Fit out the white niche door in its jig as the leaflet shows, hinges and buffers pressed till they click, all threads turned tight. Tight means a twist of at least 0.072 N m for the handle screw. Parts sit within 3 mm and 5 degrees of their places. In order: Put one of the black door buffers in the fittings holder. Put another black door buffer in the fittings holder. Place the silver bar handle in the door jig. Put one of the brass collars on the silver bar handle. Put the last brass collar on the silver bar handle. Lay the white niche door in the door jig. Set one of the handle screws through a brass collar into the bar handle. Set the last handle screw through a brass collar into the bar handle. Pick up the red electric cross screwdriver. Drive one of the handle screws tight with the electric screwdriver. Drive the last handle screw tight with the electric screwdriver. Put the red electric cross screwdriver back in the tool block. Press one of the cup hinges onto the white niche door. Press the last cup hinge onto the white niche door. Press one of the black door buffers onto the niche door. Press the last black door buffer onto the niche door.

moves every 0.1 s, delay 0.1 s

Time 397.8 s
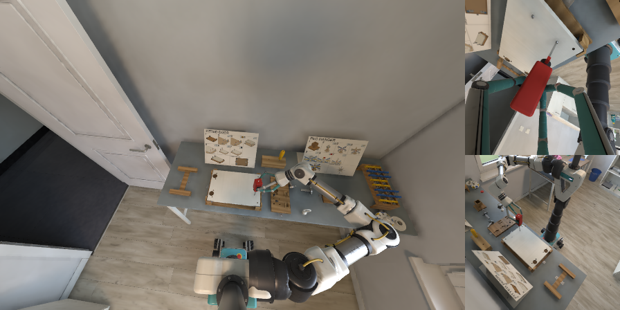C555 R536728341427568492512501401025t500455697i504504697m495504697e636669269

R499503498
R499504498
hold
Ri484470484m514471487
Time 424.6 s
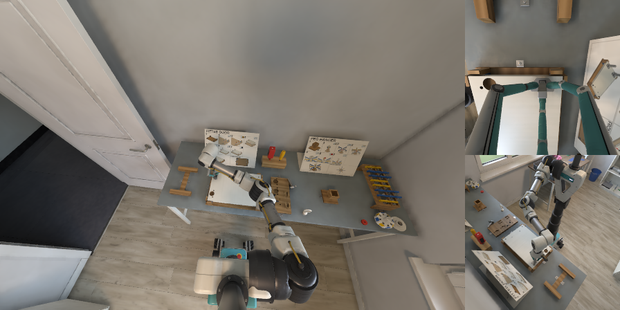C555 R464762384500600500560501580016t500483698i514509699m492505696e533698323

R498517498m504498499e497503498
R498513499m505497499e498502499
R498512499m506497498
R499514498t500501500m507496498
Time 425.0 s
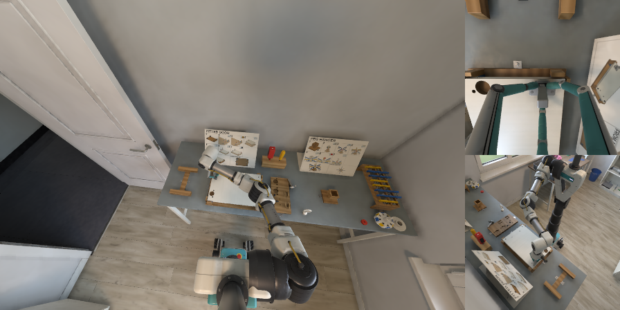C555 R463767384499600500560500580016t500483698i513509698m491505697e532699323

R499516499i502499501m507496497
Rt500498502i503499502m498501502
Rt500501500i497496500m502499500
Rt500509498i487490496m512493496
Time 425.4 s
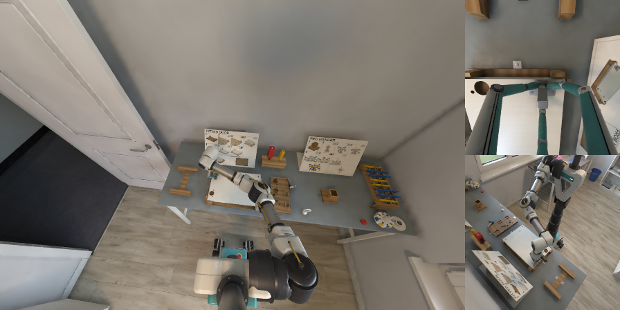C555 R463767386499600501560500580016t500484698i513510698m491505697e531699325

Rt500517494i477485490m522487490
Rt500520493i475484488m526485488
Rt500517494i478486490m524486489
R499511498t500508498i489493496m512493496
